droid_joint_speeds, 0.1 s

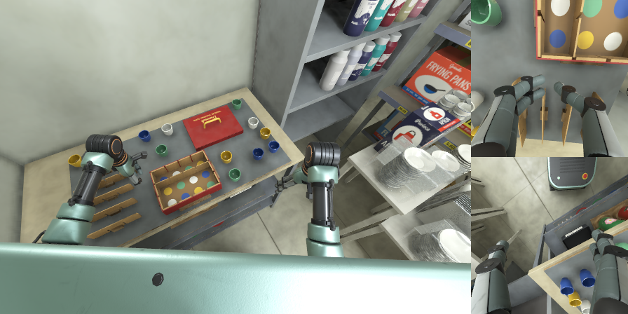R joints -1 -5 112 -5 -111 -92, 402 -215 1009, 0 0 -100, 0 100 0, 126, tips 0 -75 146, 12 74 147, -12 74 147. L joints 3 30 92 28 -92 31, 445 412 970, 5 2 -100, -87 -49 -6, 13, tips 0 16 146, 12 -15 146, -12 -14 146. Torso joints 930. Base. Camera 122 4 1676, 52 2 -85, 4 -100 0

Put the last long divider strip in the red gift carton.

[0.01, 0.00, -0.01, 0.00, 0.00, 0.00, 0.00, 0.000, 0.000, 0.000, 0.000, 0.000, 0.000, 0.000, 0.000, 0.000, 0.22, 0.46, -0.73, 0.50, 0.26, -0.45, 0.90, 0.000, 0.000, 0.000, 0.000, 0.000, 0.000, 0.000, 0.000, 0.000, 0.000, 0.000, 0.000, 0.00]
